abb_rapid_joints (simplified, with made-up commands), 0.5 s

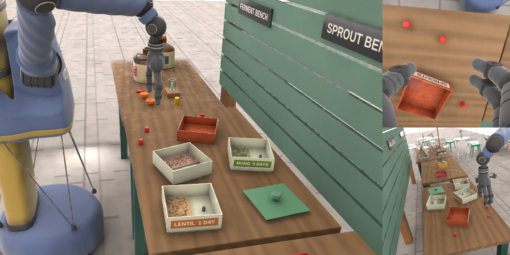R joints -7 129 25 130 -69 40 59, 515 -396 171, 0 6 -100, 0 100 6, 91, tips 0 -62 177, 15 51 178, -15 51 178. Torso joints 445. Base. Camera 290 -1808 706, 23 87 -43, 97 -24 4
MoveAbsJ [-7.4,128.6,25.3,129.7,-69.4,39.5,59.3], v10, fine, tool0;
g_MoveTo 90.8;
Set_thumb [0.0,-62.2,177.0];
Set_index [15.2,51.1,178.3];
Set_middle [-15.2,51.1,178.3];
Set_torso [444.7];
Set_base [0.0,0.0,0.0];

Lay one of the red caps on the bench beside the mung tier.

MoveAbsJ [-5.6,122.1,21.2,136.3,-69.8,33.5,60.9], v200, fine, tool0;
g_MoveTo 51.5;
Set_thumb [0.0,-42.9,177.1];
Set_index [15.2,28.3,178.4];
Set_middle [-15.2,28.3,178.4];
Set_torso [443.9];
Set_base [-0.1,0.0,0.0];
